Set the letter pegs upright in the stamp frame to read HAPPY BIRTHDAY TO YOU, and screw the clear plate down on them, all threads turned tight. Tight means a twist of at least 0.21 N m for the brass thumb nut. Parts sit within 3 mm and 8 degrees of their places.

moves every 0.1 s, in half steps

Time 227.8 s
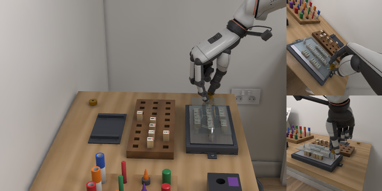C526 R547639538499600500402499482000t504553677i538581679m509563602r486558590l469557581e622541462

Rt508502500i496497499
Rt509502499i494497498
Rt510502499i493497498
Rt511502499i492497498
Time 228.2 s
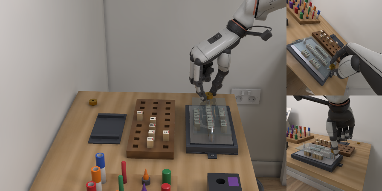C526 R547639538499600500402499482005t510548677i532586679m509563602r486558590l469557581e622541462

Rt511503498i492496498
Rt511505498i493495498
Rt510506498i495493498
Rt505499500i497501500
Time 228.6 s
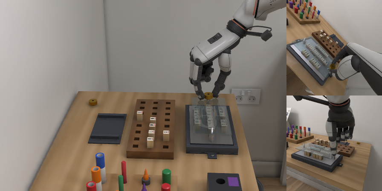C526 R547639538499600500402499482010t519545677i523589679m509563602r486558590l469557581e622541462

Rt503496500i499503500
Rt501495500i500504500
Rt496497500i504503500
Rt489501500i511500500
